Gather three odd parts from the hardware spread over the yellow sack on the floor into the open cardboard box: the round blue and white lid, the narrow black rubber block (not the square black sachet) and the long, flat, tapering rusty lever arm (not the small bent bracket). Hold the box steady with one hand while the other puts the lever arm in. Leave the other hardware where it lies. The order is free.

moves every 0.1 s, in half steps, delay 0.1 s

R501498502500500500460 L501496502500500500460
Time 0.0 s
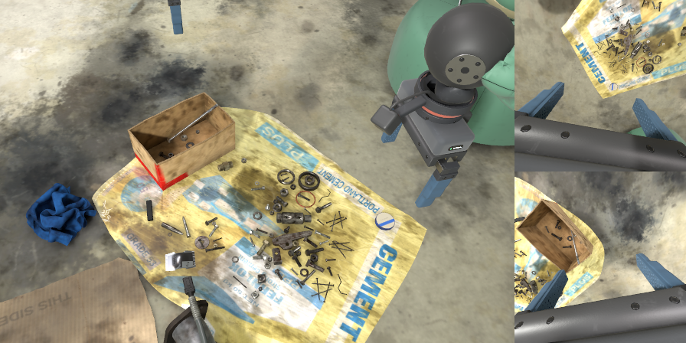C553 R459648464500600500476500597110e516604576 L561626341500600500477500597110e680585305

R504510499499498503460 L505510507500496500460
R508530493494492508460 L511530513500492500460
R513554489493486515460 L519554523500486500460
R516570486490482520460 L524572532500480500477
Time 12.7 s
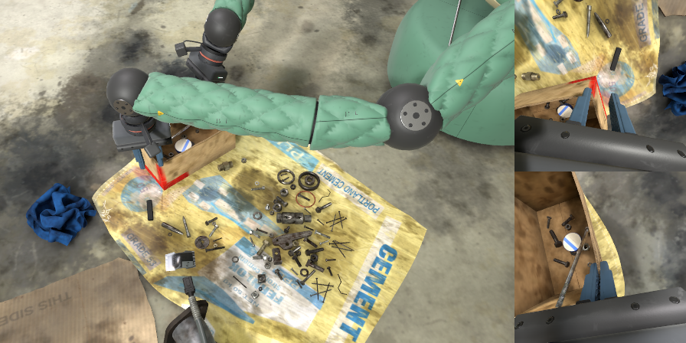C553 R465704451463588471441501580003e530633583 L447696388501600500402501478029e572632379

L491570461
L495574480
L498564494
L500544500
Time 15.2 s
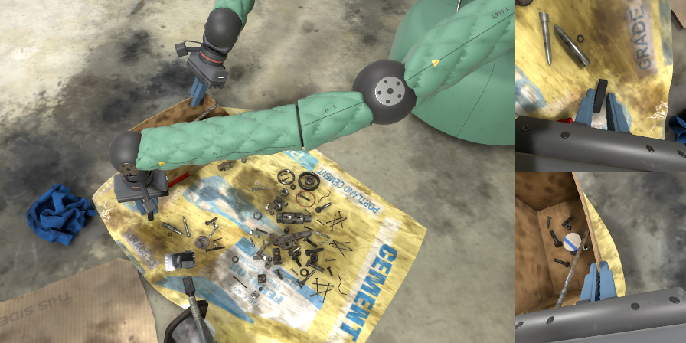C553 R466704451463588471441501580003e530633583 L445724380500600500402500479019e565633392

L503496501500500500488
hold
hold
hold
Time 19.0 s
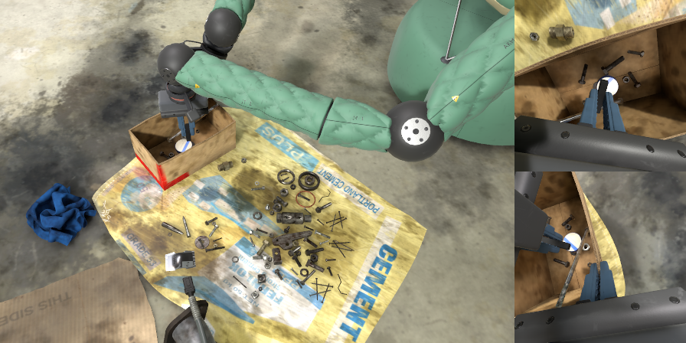C553 R465704451463588471441501580003e530633583 L465711428501600500401501483011e582651385

L500538500
L503526501
L500510500
L500500500500500500512
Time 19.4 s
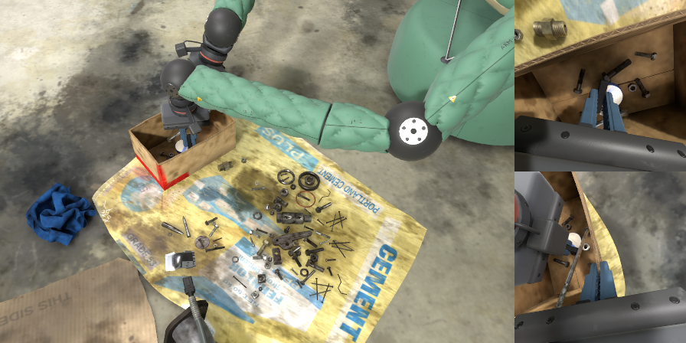C553 R465704451463588471441501580003e530633583 L464718428500600500401500483011e583652386

hold
hold
hold
hold
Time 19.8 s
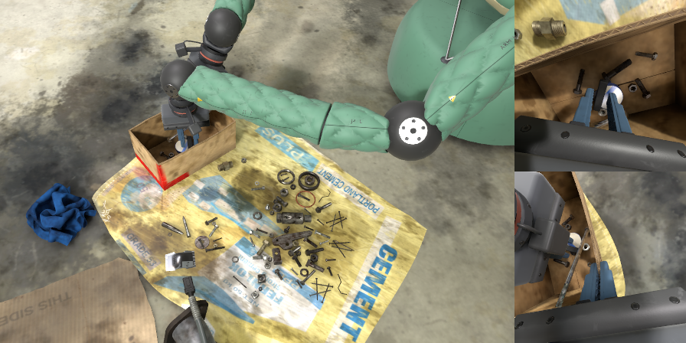C553 R466704451463588471441501580003e530633583 L464718428500600500401500483023e583652387

hold
hold
hold
L499498498
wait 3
L500472500
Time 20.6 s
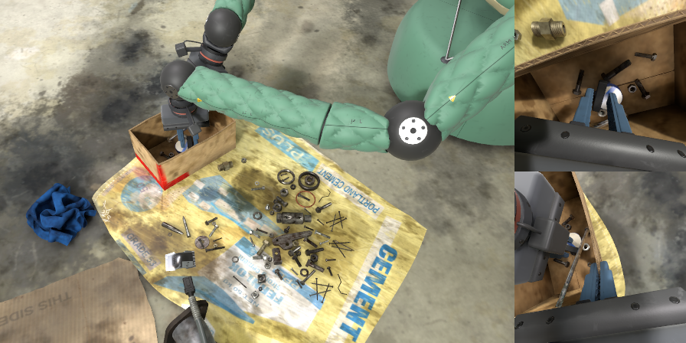C553 R465704451463588471441501580003e530633583 L464718428500600500401500483023e583652387

L500444500
L501416497e491480482
L505404496e494476477
L514414485500504500500e501482472
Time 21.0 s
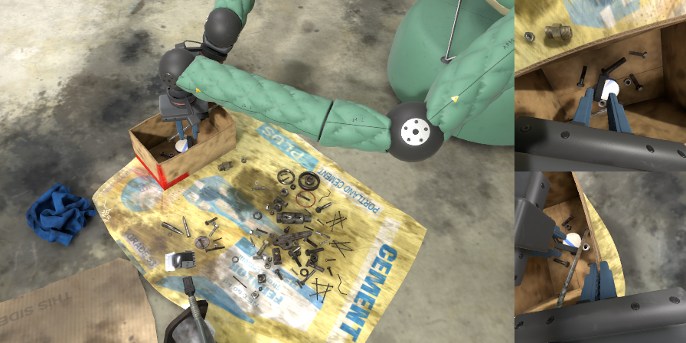C553 R466704451463588471441501580003e530633583 L464707428500600500401500483023e582650383

L523434475500508500518e511488466
L527458469498518501500
L530476464494530502500
L535494460495534504500
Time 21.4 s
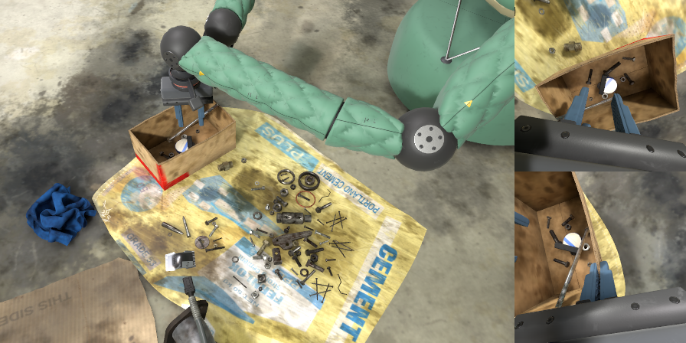C553 R466704451463588471441501580003e530633583 L469693423499600499400499491041e585646375

L540502452497536503500
L545510446495536504500
L547514447495536504500
L549516447494536502500e550492444
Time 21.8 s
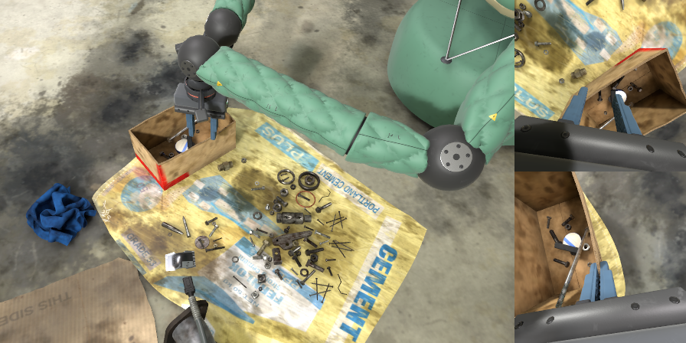C553 R466704451463588471441501580003e530633583 L477693413495600496402496518041e594645363

L547514445494536502500
L547514445495536504500
L547514447497534503500
L548516445496534501500
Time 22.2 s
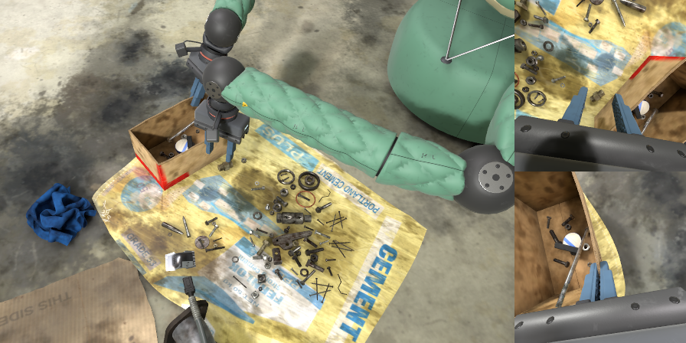C553 R466704451463588472441501580003e530633583 L487697401491599493410495544041e606643350

L547514445495536504500
L548516445495536504500
L549516447495536504500e556480455
L547514447495536504500e552476456
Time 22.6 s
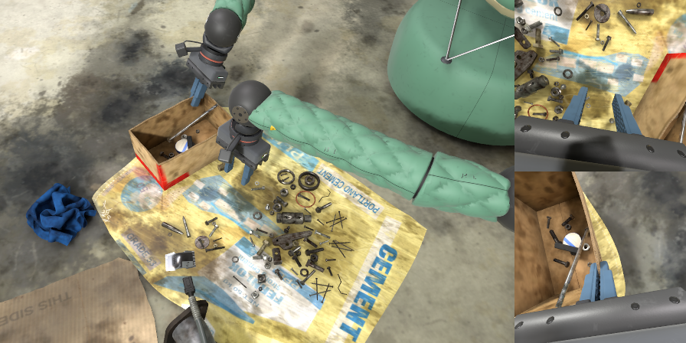C553 R466704451463588472441501580003e530633583 L498701389487599493426495567041e619640339

L547512445495536504500
L547514447494536502500
L547514447494534502500
L547514447495534504500
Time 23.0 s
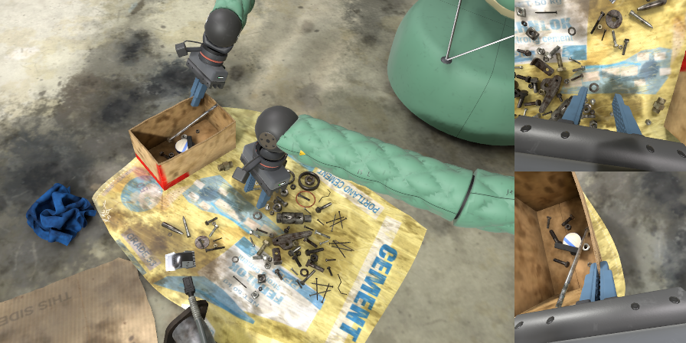C553 R466704451463588472441501580003e530633583 L508705377482598493447496585041e632634329

L548516445495536504500
L545516448495536504500
L542516451495534504500
L530522466497524503500
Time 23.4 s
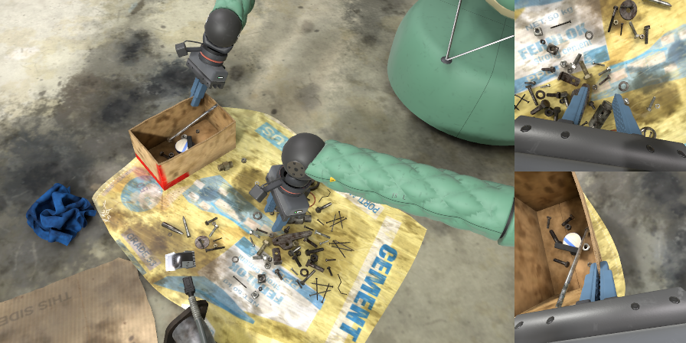C553 R466704451463588472441501580003e530633583 L519709365478597495472499596041e644628322

L517526483498510501500
L508518493500504500500
Le494500502
R500498500
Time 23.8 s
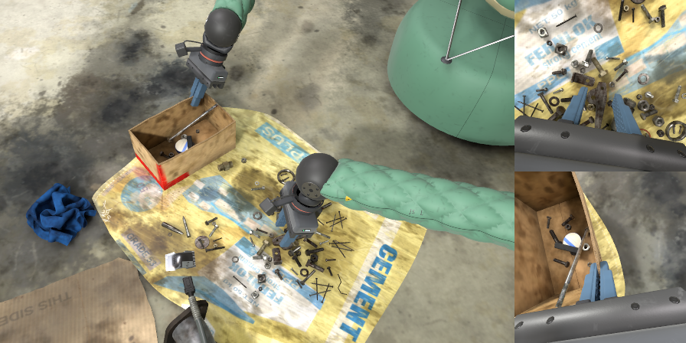C553 R465704451463588471441501580003e530633583 L523715360476597496483500599041e650626320

hold
L500498500
L497510499
L497522499
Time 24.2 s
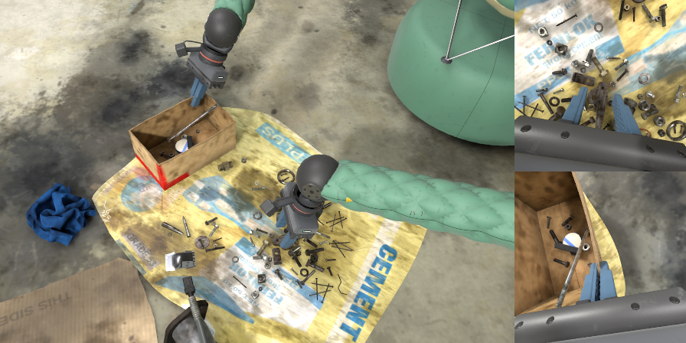C553 R466704451463588472441501580003e530633583 L523715360476597496483500599041e649626319

L498526501
L500520500498500501500
L500518500
L500516500
